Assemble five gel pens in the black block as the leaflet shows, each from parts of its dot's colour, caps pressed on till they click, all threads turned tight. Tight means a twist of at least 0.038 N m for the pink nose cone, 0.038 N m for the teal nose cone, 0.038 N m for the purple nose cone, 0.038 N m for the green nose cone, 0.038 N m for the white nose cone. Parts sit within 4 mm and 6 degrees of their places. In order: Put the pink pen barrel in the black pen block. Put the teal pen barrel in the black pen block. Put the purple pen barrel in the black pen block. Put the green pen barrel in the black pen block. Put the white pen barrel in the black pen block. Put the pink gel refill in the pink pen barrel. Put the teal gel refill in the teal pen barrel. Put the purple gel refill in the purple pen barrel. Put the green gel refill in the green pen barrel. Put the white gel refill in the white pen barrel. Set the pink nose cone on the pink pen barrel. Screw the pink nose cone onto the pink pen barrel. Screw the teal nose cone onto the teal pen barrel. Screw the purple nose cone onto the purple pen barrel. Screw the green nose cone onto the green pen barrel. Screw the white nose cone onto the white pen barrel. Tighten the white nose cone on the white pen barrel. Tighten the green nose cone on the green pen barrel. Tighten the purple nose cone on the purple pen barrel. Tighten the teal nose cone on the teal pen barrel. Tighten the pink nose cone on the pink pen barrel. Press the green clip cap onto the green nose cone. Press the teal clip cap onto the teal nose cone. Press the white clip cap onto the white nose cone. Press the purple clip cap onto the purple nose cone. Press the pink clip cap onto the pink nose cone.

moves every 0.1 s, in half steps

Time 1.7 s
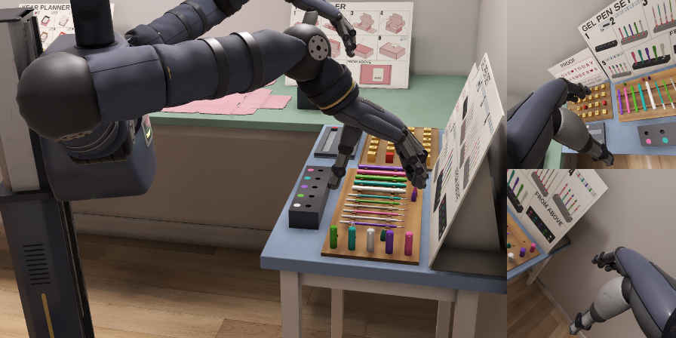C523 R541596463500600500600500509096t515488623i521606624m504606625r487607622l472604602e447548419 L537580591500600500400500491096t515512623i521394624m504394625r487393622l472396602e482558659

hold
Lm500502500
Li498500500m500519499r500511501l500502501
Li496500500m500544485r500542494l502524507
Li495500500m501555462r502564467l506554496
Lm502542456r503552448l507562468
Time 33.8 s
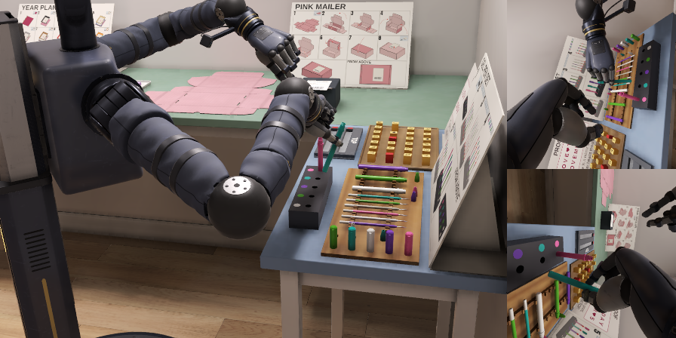C523 R539622570571566524469499595000t515537624i516557625m507545563r490543556l478542551e491607464 L518598607548588499459523588009t515470624i515437625m506456574r490460566l479461560e441582691

R462490500511484471500
R462492500511484471500
R466498501513484470500
R471502502514484472500
R479506501514486478500
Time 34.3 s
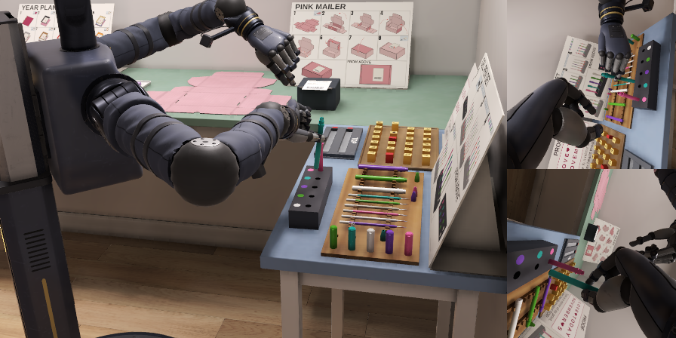C523 R531620570581543540456499590000t516537624i516557625m507545563r490543556l478542551e480588455 L518598607548587499459523588009t515470624i515437625m506456574r490460566l479461560e441582691

R489506499511488483500
R497506497509490484500
R497510497506492487500
R496514499
R498516501
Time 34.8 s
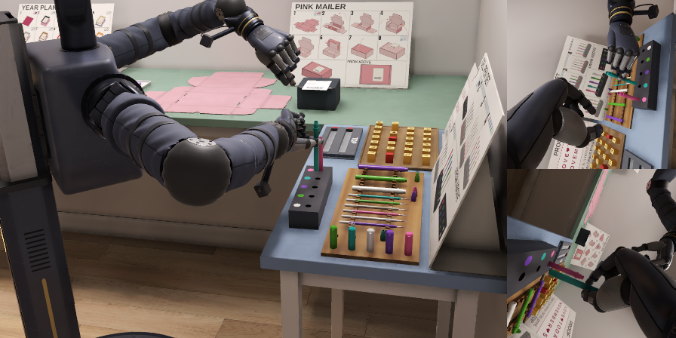C523 R529622570581531550448498586000t516537624i516557625m507545563r490543556l478542551e478587453 L518598606548587499459523588009t515470624i515437625m506456574r490460566l479461560e441582691

R501512502
R500508500
hold
hold
hold
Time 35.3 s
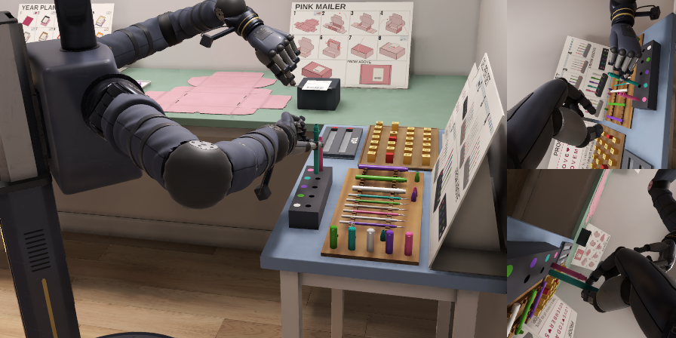C523 R529623570581531550449498586000t516537624i516557625m507545563r490543556l478542551e478588453 L518598607548587499459523588009t515470624i515437625m506456574r490460566l479461560e441582691

R501502502502500499500
R503506501
R503506501501500497500
R500508500
R500510500
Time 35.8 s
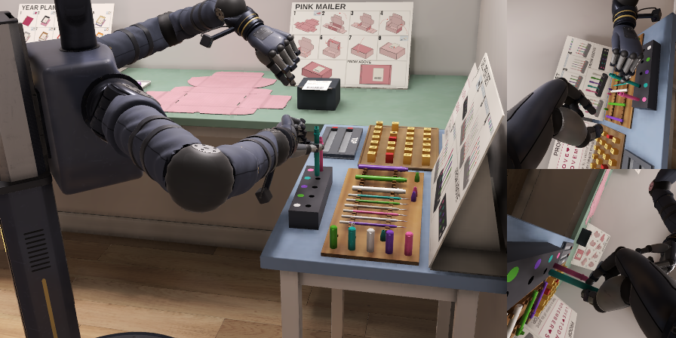C523 R530625571582530550448498586000t516537624i516557625m507545563r490543556l478542551e478589454 L518598607548587499459523588009t515470624i515437625m506456574r490460566l479461560e441582691

R500510500
R500510500
R500510500
R500508500
R500508500
